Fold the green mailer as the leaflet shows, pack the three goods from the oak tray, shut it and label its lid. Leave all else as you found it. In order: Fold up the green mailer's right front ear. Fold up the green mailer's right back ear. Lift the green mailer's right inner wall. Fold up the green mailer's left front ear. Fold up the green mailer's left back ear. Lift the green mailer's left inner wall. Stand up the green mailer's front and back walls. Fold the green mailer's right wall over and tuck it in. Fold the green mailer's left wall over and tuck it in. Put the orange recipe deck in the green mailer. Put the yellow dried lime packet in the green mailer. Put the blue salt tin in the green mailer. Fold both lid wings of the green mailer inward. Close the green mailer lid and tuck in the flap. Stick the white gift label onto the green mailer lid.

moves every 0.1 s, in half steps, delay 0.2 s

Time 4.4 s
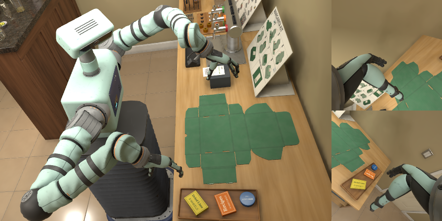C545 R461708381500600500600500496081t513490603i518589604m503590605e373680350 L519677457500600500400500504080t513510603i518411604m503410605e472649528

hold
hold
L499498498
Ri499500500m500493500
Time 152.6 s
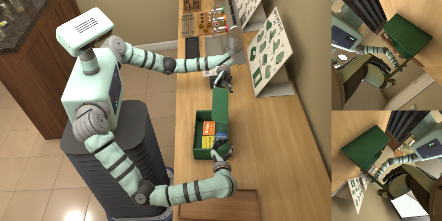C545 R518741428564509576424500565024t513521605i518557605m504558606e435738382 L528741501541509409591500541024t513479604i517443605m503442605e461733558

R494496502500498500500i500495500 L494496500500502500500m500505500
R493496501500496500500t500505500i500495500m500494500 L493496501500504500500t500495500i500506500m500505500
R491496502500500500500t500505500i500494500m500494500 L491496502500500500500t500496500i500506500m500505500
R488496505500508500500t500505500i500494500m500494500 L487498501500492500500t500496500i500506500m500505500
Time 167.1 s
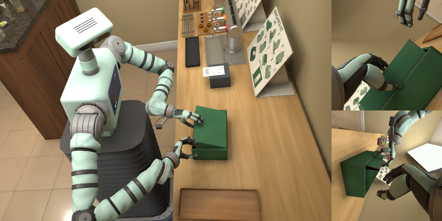C545 R485744429581554523493469595030t512518605i518561606m504561605e393722355 L489754470553583484422555529041t513486604i518431605m503434605e458737557

L493500501507500520500m500502500
L493502501508500522500m500503500
L493510501510500526500
L490516504511500530500m501504499e501504486
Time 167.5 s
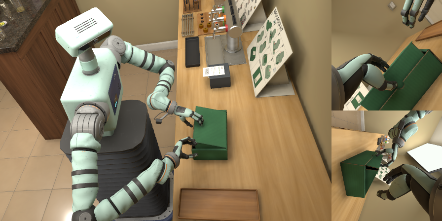C545 R485744429581554523493469595030t512518605i518561606m504561605e393722356 L488754470540591487415542531041t513485604i518431605m503433606e458737556

L490522504509500529500i500501500m501505499
L493524501507500523500i500502500
L496522501505500514500i500503500
L497518503504500507500m500503500
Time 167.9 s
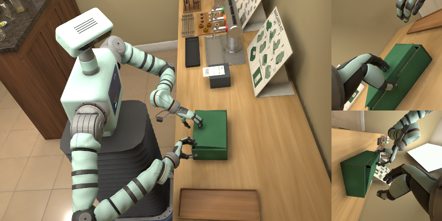C545 R485744429581554523493469595030t512518605i518561606m504561605e393722355 L486758470520598494408521533039t513485604i518432605m503434605e457738553

L497510503
hold
hold
L500478503t500498500i500503500m500504500
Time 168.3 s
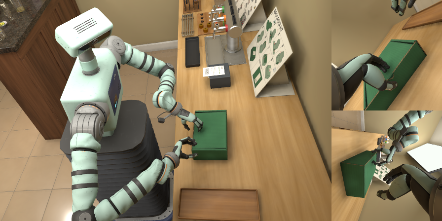C545 R485744429581554523493469595030t512518605i518561606m504561605e393722355 L485761470516599496407516534039t513485604i518433605m503435605e457738553

L499450508500500500500t500496500i500505500m500505500e510490496
L509440537494502487500t500496500i500505500m500504500
L521446569489504475500t500496500i500505500
L528462595485504468500i500502499m500501500
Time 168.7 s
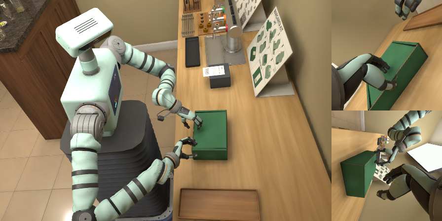C545 R485744429581554523493469595030t512518605i518561606m504561605e393722355 L486754471517598495408517534032t513483604i518437605m503439605e458736556

L531476608483504462500t501487497i499508498m500504499e468448645
L534480611483506459500t500498499i500502500m500501500e451436647
L535482610483506459500t500490497i500507499m500503499e433434633
L535482610484506458500t499506501i500498501m500499501e419438614
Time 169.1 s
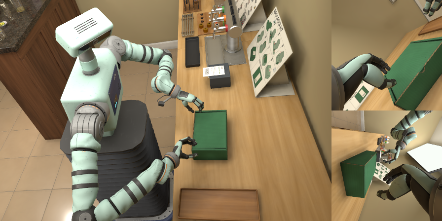C545 R485744429581554523493469595030t512518605i518561606m504561605e393722355 L493747492541590483417544533019t514475603i517443604m503443604e451726586

L533482607483506459500e415446591
L527486591485506465500i500496501m500498501e426462562
L521492569490504474500t500503501e445480537
L513496539495502486500e469494516
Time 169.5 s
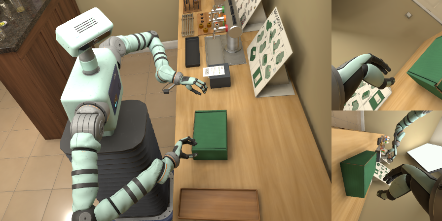C545 R485744429581554523493469595030t512518605i518561606m504561605e393722355 L501742515564571471436571529023t513478604i517443605m503442605e434714606

L505498512498500494500e491500505
hold
hold
L498496501
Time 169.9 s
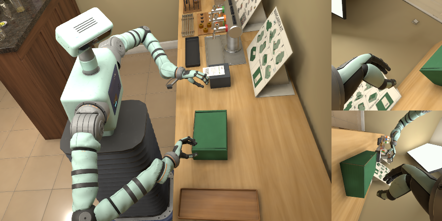C545 R485744429581554523493469595030t512518605i518561606m504561605e393722355 L504742522570563467443577528026t513480604i518442605m503441605e430713608

hold
B497500500
B490501500
B485502499
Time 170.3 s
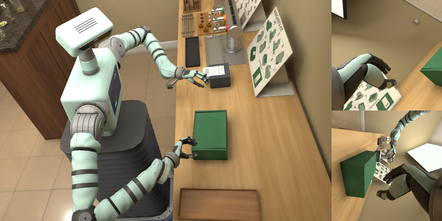C545 R485745429581554523493469595030t512518605i518561606m504561605e392722355 L504742522570563467443577528026t513480604i518442605m503441605e430712608

B488501499
hold
hold
hold
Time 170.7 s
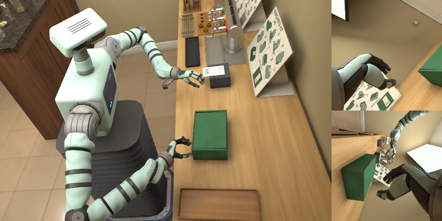C545 R478744430581554523493469595030t512518605i518561606m504561605e388722356 L497741523570563467444578528026t513480604i518442605m503441605e425712609

R506500500
L496496501
hold
hold
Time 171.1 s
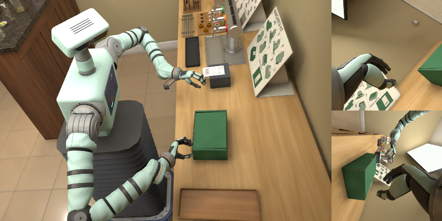C545 R480744430581554523494469595030t512518605i518561606m504561605e388722356 L499742522570563467443577528026t513480604i518442605m503441605e426712609

hold
hold
L499498535499490496500
L494496575498480491500
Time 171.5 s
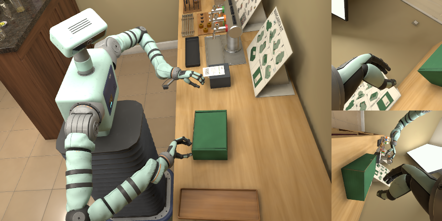C545 R480744430581554523494469595030t512518605i518561606m504561605e388722356 L499742523571563468443578527026t513480604i518442605m503441605e426713609

L487494604496474490500e443470529
L489496621495470488500e440464529
L491506623497468487500e446474521
L494520614497468487500e455490513
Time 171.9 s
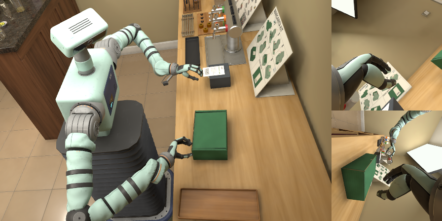C545 R480744430581554523493469595030t512518605i518561606m504561605e388722356 L498741544579557479445582516026t513480604i518442605m503441605e414707615

L497542591496476490500e472514501
L496562568499484493500
L494568548499488496500
L495558534500492497500
